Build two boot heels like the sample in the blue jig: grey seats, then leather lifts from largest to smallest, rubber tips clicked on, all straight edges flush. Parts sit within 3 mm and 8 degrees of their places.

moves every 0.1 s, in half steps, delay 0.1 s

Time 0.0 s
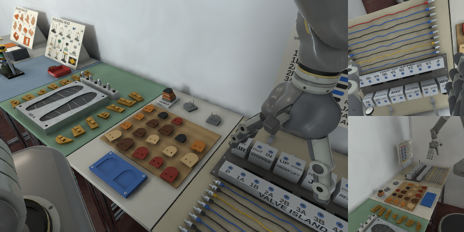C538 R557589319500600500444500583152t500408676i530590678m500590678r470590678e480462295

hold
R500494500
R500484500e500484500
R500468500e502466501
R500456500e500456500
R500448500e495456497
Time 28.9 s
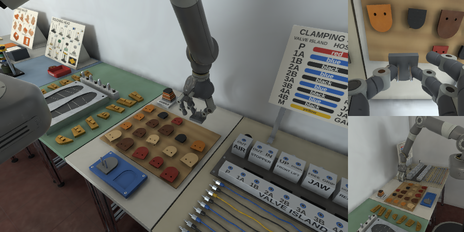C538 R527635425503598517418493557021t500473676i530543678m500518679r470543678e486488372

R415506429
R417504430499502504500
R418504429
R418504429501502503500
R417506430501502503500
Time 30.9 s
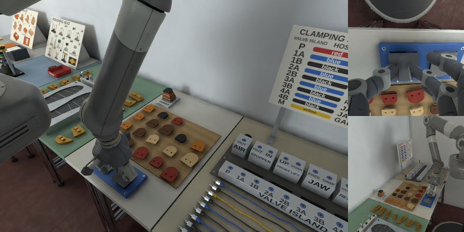C538 R459649360498598518421488560021t500473676i530543678m500518679r470543678e498490352

hold
hold
hold
R498504503494504498500
R494508508491506496500
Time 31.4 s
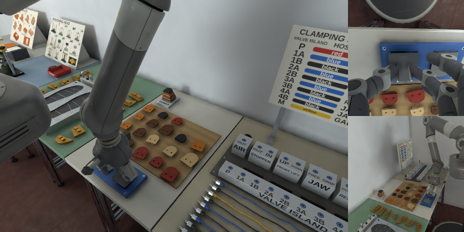C538 R460649360499599517422489561021t500473676i530543678m500518679r470543678e497489353

R494510508492504497500
R498508503
R503506499501500498500
R503504502505500496500
R499506502506500494500e517520482
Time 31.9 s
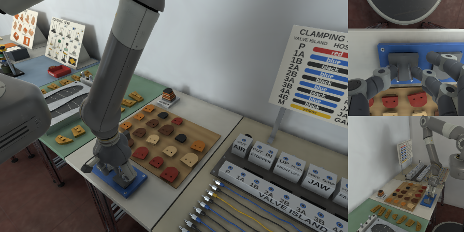C538 R459652361502599513423493563021t500473676i530543678m500518679r470543678e494491361

R497506498507500493500e520526480
R497506493509500494500
R497506493509500494500t500503500m500495498
Rt500505500m500492496
Rt500507500m500490495
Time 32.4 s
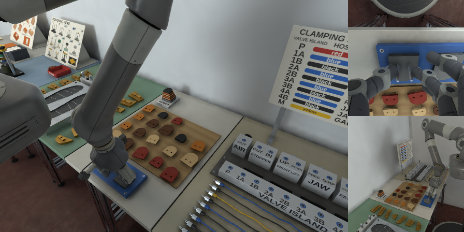C538 R459653360507598520422493563022t500473676i530543678m500518680r470543678e499498356

Rt500510499m500488495
Rt500512498m500484494
Rt500513496m500483493
hold
Rt500501499m500496499
Rt500499500m500499500
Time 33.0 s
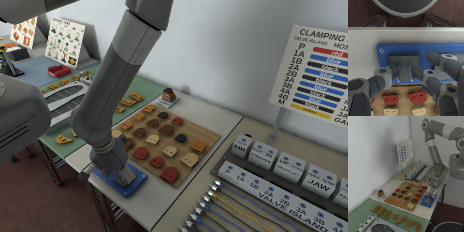C538 R459653360508598520423493563021t500475677i530543678m500519679r470543678e500499356

Ri500501500m500501500r500501500
Rt500498500i500503500m500502500r500503500
Rt500497500i500504500m500503499r500504500
Rt500496500i500505500m500504499r500505500
Rt500483499i500512500m500518499r500512500
Ri500510500m500520499r500510500
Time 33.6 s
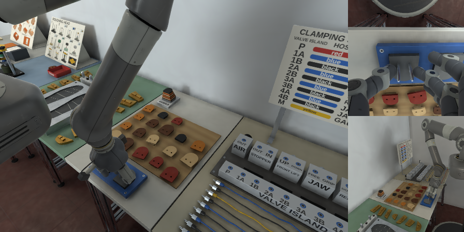C538 R459653360507598520422493563030t500470677i530547678m500524679r470547678e500499356

Ri500505500r500505500
Rt500494499i500499500r500499500
R499498502i500495500r500495500
R504488508494498501500i500494500r500494500
R510476514488498504500i500493500r500493500
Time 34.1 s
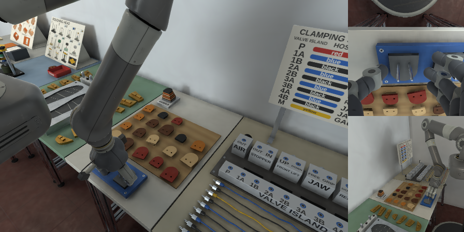C538 R459653361507598520422493563064t500456676i530552678m500542678r470552678e500498356

R516462523481496507500i500493500r500493500
R522452532476496508500i500493500r500493500
R534460554478496507500
R542474578484496506500m500499500
R547490591489498505500
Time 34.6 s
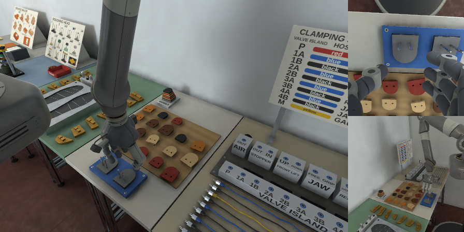C538 R465643370501600503420499560064t500455676i530543678m500543678r470543678e481477370

R550502595496500502500
R551508594
R549510592
R549510592
R549510592
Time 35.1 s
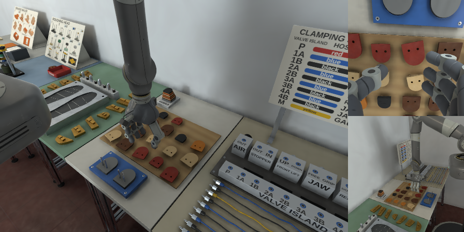C538 R479644396499600500420500560063t500455676i530542678m500542678r470542678e467477383

R549512590502498501500e481534536
R549516590e487542534
R544524582
R539530569
R528528548
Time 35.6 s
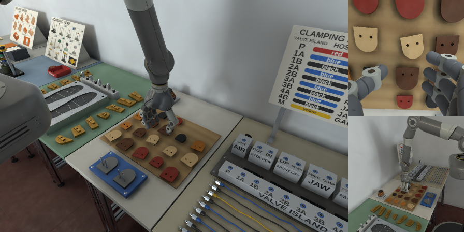C538 R491649420498600500420499560063t500455676i530542678m500542678r470542678e463488393

R518522534
R509512515
R502504504
R500500500
hold
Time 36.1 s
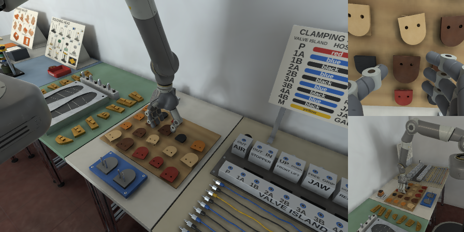C538 R495653427499600500420499560063t500455676i530542678m500542678r470542678e463495396

R500502500
R500514500
R498528499
R498534499
R500530500
R500518500
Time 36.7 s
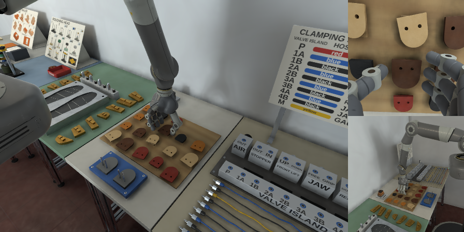C538 R494658426499600500420499560063t500455676i530542678m500542678r470542678e465500397

hold
hold
Rt500505500i500495500m500495500r500495500
hold
Ri500495500m500495500r500495500
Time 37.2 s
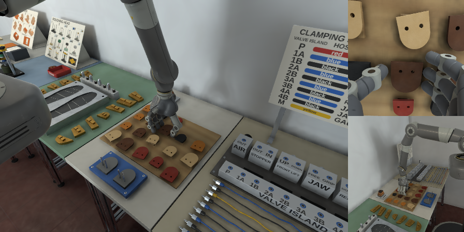C538 R495660426499600501420499560060t500456676i530541678m500540678r470541678e465501397

Rt500505500i500495500m500496500r500495500
Rt500502500i500499500m500499500r500499500
Rt500504499i500498499m500498499r500498499
R498492499
R498474499t500505500i500498500m500498500r500498500
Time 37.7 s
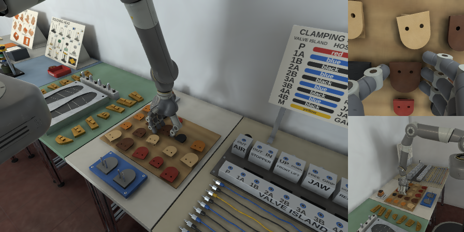C538 R495660426499600500420499560054t500459676i530536678m500537678r470536678e465501397

R497456491t500504500i500499500r500498500
R486444474m500497500
R474450449i500499500m500496499r500497499
R463468425t500504499
R458484412
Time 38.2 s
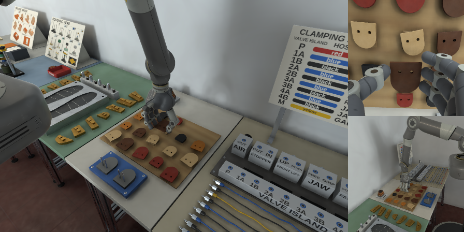C538 R490648418499600501420499560053t500460676i530535678m500537678r470536678e464489393

R455488408
R455488408
R454490410
R454490407497502501500
R455490408
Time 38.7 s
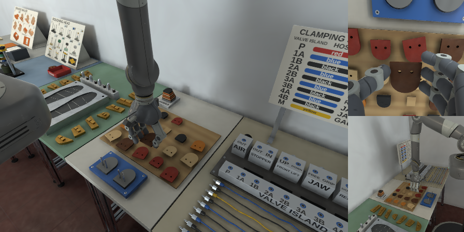C538 R478645393499600501420499560053t500460676i530534678m500537678r470536678e469479383

R454490410
R454490410e538490453
R454494414e543500454
R454502424e536512467
R459506442e529520478
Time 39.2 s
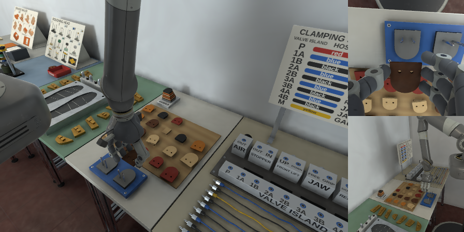C538 R466643368500600500420499560053t500460676i530534678m500537678r470536678e478475372

R468508457e523520487
R480506475e513514494
R492502490e506506499
R498500499
hold
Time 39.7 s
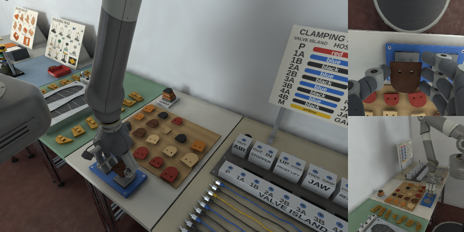C538 R460644360499600500420499560053t500460676i530534678m500537678r470536678e483479368

R500500500500502500500
hold
hold
hold
R497502501
R496502502498500499500
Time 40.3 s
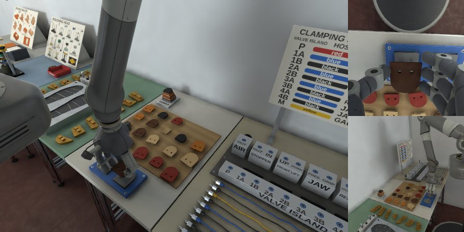C538 R460644360499600500421499561053t500460676i530534678m500537678r470536678e483479368

R496502502
R497504501
R500512500
R501518498
R500524500
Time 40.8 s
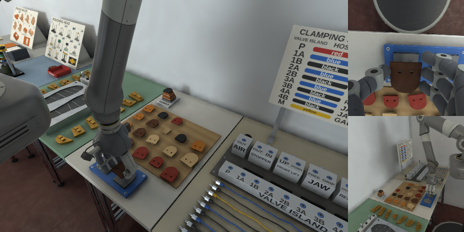C538 R459646360500600499421500561053t500460676i530534678m500537678r470536678e483481370

R500528500
R498530499
R500530500
R500530500
R500528500
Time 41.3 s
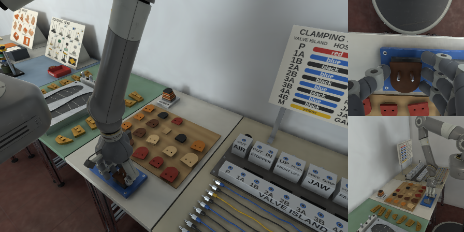C538 R459655360500600499421500561053t500460676i530534678m500537678r470536678e486490373

R500516500
hold
hold
Rt500503499m500497500r500498500
Rt500501500m500499500r500499500
Rt500499500i500501500m500501500r500501500
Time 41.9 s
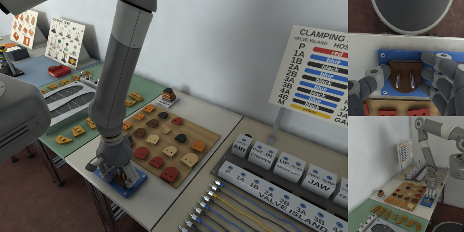C538 R459657360500600499421500561053t500460676i530534678m500537678r470536678e488494373

Rt500498500i500503500m500502500r500502500
Rt500496500i500504500m500504500r500504500
Rt500496500i500504500m500504500r500504500
Rt500497500i500505500m500503500
Ri500504500r500502500
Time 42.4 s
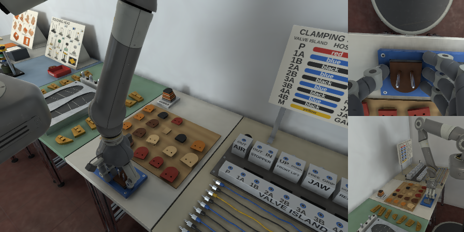C538 R459657360500600499421500561060t500457676i530537678m500540678r470539678e488494373

R500498500
R500484500i500502500r500501500
R500464500
R499442504
R497432515
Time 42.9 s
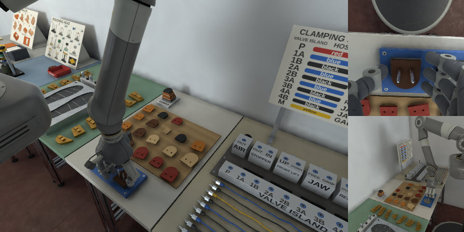C538 R459653360500600499421500561062t500456676i530541678m500541678r470541678e486490373

R494452546
R489482579500500500500
R487500599
R488508602
R487512599502500501500
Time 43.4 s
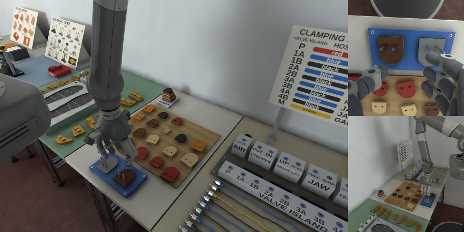C538 R457644376500600500421500561062t500456676i530541678m500541678r470541678e470477381

R488516595
R489524586502498501500
R490530570
R494530549
R496524531
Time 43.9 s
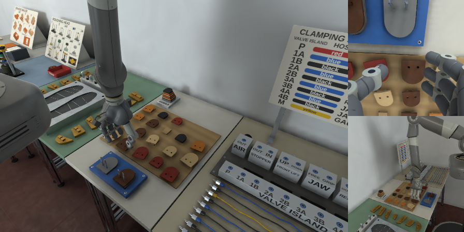C538 R453649400499600500420499560062t500456676i530542678m500542678r470541678e455482394

R499514516
hold
hold
hold
hold
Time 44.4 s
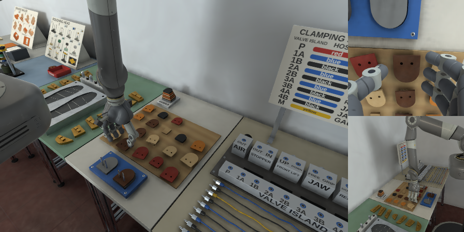C538 R453653404499600500420499560062t500456676i530542678m500542678r470541678e453485397

R498516499500502500500
R497532498500504500500
R497536498500504500500
R498528499
R498516499
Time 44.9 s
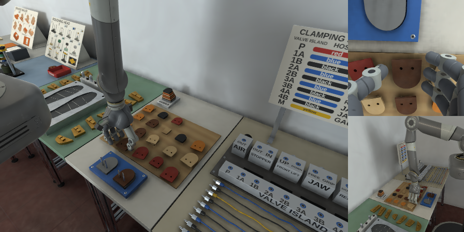C538 R452658404499600500422499562062t500456676i530542678m500542678r470541678e455490399

hold
hold
Rt500504500i500496500m500496500r500496500
Rt500505500m500495500
Ri500496500r500495500
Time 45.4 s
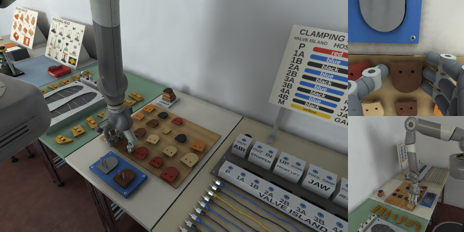C538 R452660404499600500422499562061t500456676i530540678m500540678r470540678e455492399

Rt500505500i500496500m500496500r500496500
Rt500502500i500499500m500499500r500499500
Rt500504499i500499500m500499500r500499500
R500498500
R500482500t500505499i500499500m500498500r500498500
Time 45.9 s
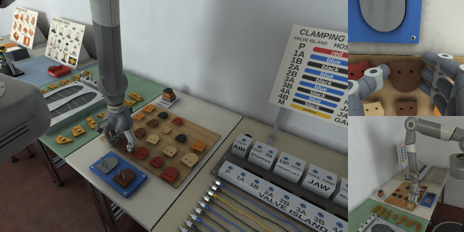C538 R452660404499600500422499562055t500459676i530537678m500537678r470537678e455492399

R501460496t500504500m500497500
R494442477500502500500
R488436453i500499500m500496499r500497500
R481446427500504500500e529448452
R474462409500506500500
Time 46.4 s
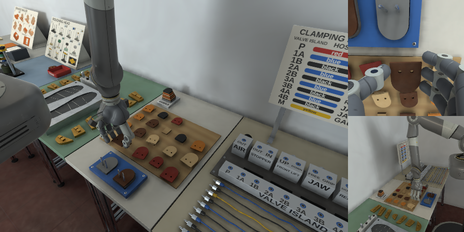C538 R450647397499600501422499563054t500460676i530536678m500537678r470537678e454481394

R467480409
R461494421500502500500
R464504442499502502500
R470506461
R485504478
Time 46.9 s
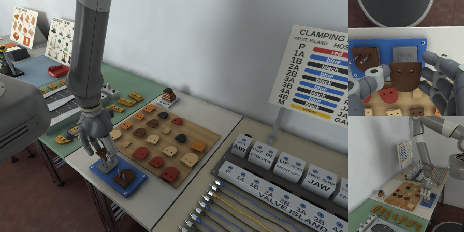C538 R441644376499600501424499566053t500460676i530536678m500537678r470537678e466479386

hold
hold
hold
hold
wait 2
R500504500502500497500
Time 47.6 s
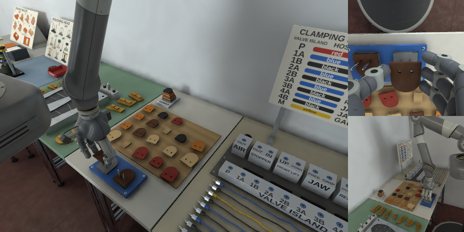C538 R440644375499600501425499566053t500460676i530536678m500537678r470537678e467480386

R499508502503498495500
R497512501502498497500
R500516500
R501524498
R500528500e513536509
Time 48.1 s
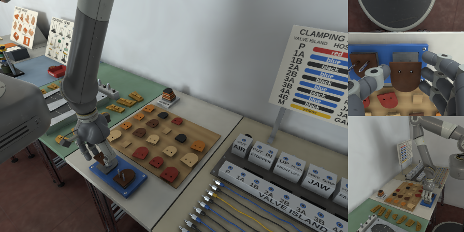C538 R440648375501600502424500565053t500460676i530536678m500537678r470537678e468484388

R500530500e513538509
R500530500e512538508
R500530500e510538507
R500528500e511534505
R500518500e507522504
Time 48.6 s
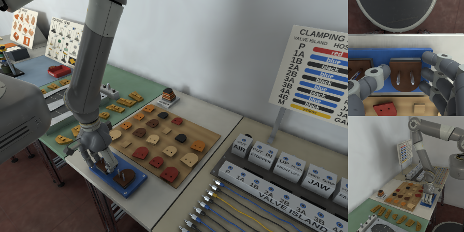C538 R440656375501600502424500565053t500460676i530536678m500537678r470537678e471494390

Re502508501
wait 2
Rm500498500
Rt500501500m500499500r500499500
Rt500499500i500501500m500501500r500501500
Rt500498500i500503500m500502500r500502500
Rt500496500i500504500m500503500r500504500
Rt500497500m500503500
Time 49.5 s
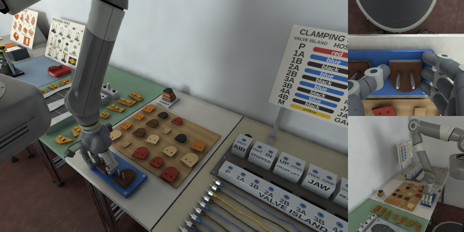C538 R440658375501600502424500565056t500459676i530536678m500538678r470538678e472497391

Rt500498500
Ri500502500
R500496500
R500478500
R502458501i500501500
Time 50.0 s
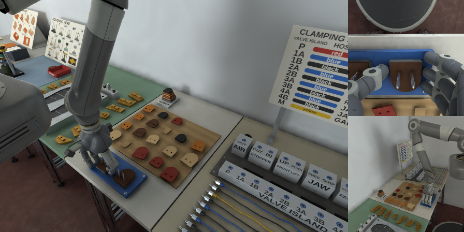C538 R440657375501600502424500565061t500457676i530540678m500541678r470541678e472497390

R512438503e482424476
R529428503e479408462
R565454507e498430456
R597486509499502502500e520464456
R612504512e532486459
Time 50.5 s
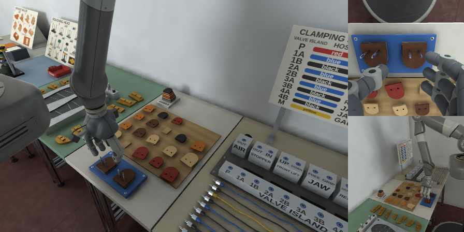C538 R450643376501600503424499565061t500457676i530540678m500541678r470541678e469478383

R615506511497502501500e531494463
R612506509498504499500e527500470
R610506511500504500500
R610506511
R612506509499502502500
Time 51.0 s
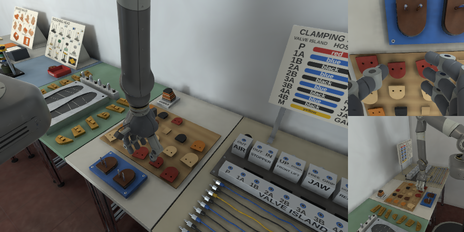C538 R481644379500600501426499567061t500457676i530540678m500541678r470541678e477476373

R610508511
R608514511500502500500
R599524510
R587530507
R566528505
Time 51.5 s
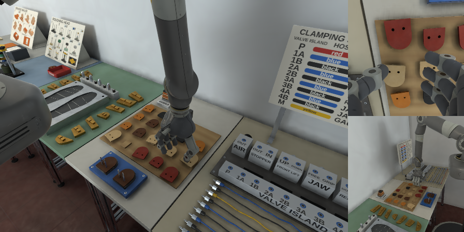C538 R510649382499600501427499568061t500457676i530540678m500541678r470541678e485484369

R543522504
R519512503
hold
hold
hold
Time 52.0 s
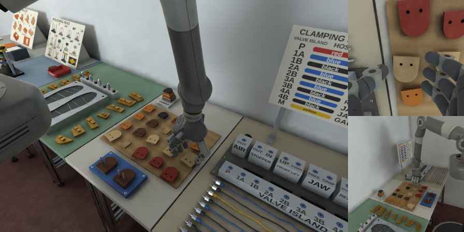C538 R518653383499600501427499568061t500457676i530540678m500541678r470541678e489491368

R500514500
R500530500
R500534500
R500530500
R500518500
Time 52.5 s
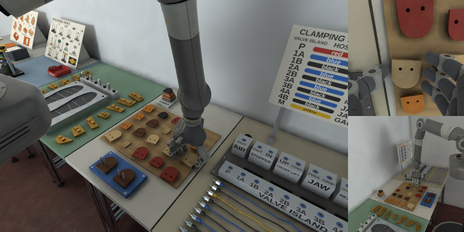C538 R518659383499600501427499568061t500457676i530540678m500541678r470541678e491495369

hold
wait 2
Rt500505500i500496500m500495500r500495500
hold
Rt500505500i500496500m500495500r500495500
Rt500501500i500500501m500499500r500499500
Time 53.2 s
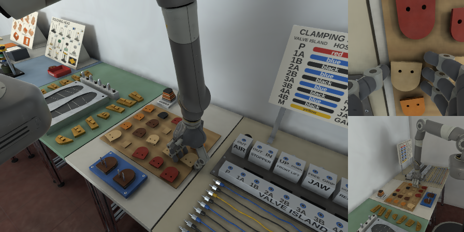C538 R518660383499600501427499568055t500459676i530538678m500538678r470539678e492497369

Rt500504499i500499500m500498500r500498500
hold
R500490500t500505499i500498499m500497499r500497499
R500474500m500496499
R489456498i500498500
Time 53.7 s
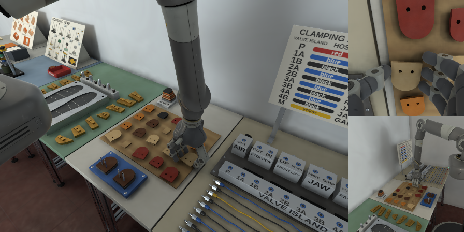C538 R518659383500600501427499568052t500462676i530536677m500537678r470535678e491496369

R468444491500498500500r500499500
R442448486500496500500
R418468479500496500500
R403484477500494500500
R400488477500494500500
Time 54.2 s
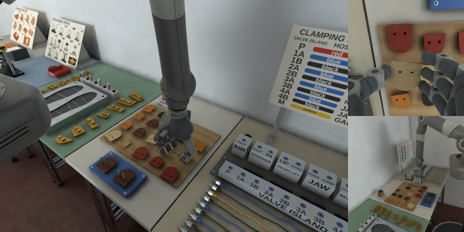C538 R503647379500600501425499566052t500462676i530534678m500537678r470535678e486482367

R400488474499494502500
R400486474499494502500
R401488473500494500500
R402488471500494500500e488490507
R411494465499496502500e499500502
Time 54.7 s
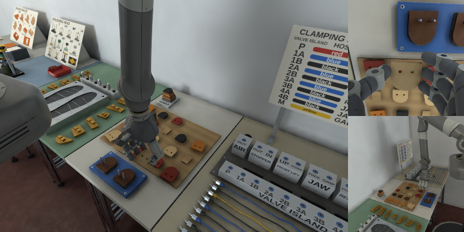C538 R476644372500600502421499561051t500462676i530534678m500537678r470535678e480476369

R426500456499496502500e511512498
R443506455
R463506461
R479506474
hold
